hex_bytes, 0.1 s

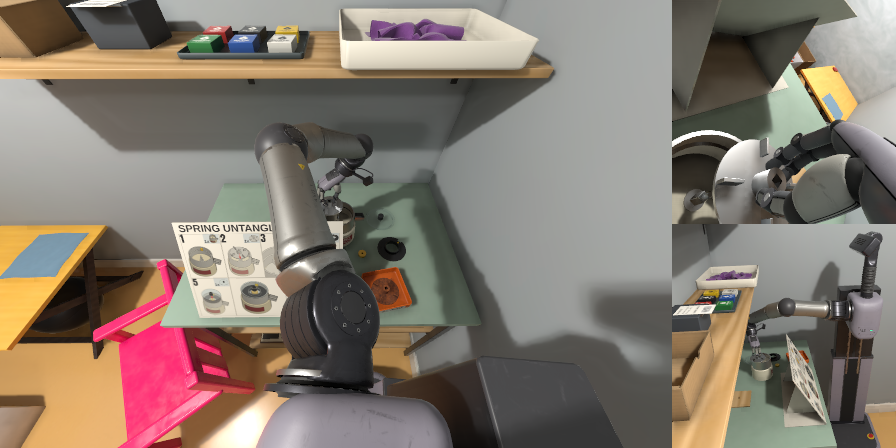R -21 531 514, 0 100 0, -96 0 -26, 13, tips 12 26 104, 20 52 105, 5 52 105, -9 37 47. Base. Head -86 52. Camera 694, 0 79 62, 100 0 0

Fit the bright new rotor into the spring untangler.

83B7CF8007FB80B7A7FE7800800800800800800800800800800800800800800800800800
